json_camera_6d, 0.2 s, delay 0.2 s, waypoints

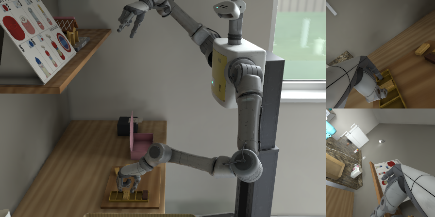R -149 -313 1515, -43 89 13, -40 -6 -91, 68, tips 9 -6 134, 17 108 136, 7 47 80, -10 44 72. L -154 339 1545, -16 90 40, 99 14 8, 17, tips 15 -27 134, 17 -74 136, 7 -47 76, -11 -43 70. Base. Camera 1784, -1 -93 -37
{"right": {"position": [-0.149, -0.313, 1.515], "rotation": [0.809, 0.445, -0.384, -0.400, -0.062, -0.914], "gripper": 0.068, "thumb": [0.009, -0.006, 0.134], "index": [0.017, 0.108, 0.136], "middle": [0.007, 0.047, 0.080], "ring": [-0.010, 0.044, 0.072]}, "left": {"position": [-0.154, 0.339, 1.545], "rotation": [-0.016, -0.406, 0.914, 0.987, 0.137, 0.078], "gripper": 0.017, "thumb": [0.015, -0.027, 0.134], "index": [0.017, -0.074, 0.136], "middle": [0.007, -0.047, 0.076], "ring": [-0.011, -0.043, 0.070]}, "base": [0.000, 0.000, 0.000]}

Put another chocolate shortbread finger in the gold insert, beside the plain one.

{"right": {"position": [-0.149, -0.313, 1.516], "rotation": [0.809, 0.445, -0.384, -0.400, -0.061, -0.914], "gripper": 0.068, "thumb": [0.010, -0.006, 0.134], "index": [0.017, 0.108, 0.136], "middle": [0.006, 0.047, 0.080], "ring": [-0.011, 0.043, 0.072]}, "left": {"position": [-0.151, 0.293, 1.612], "rotation": [-0.015, -0.409, 0.912, 0.986, 0.144, 0.081], "gripper": 0.035, "thumb": [0.012, -0.015, 0.134], "index": [0.016, -0.088, 0.135], "middle": [0.007, -0.047, 0.080], "ring": [-0.011, -0.043, 0.071]}, "base": [0.000, 0.000, 0.000]}
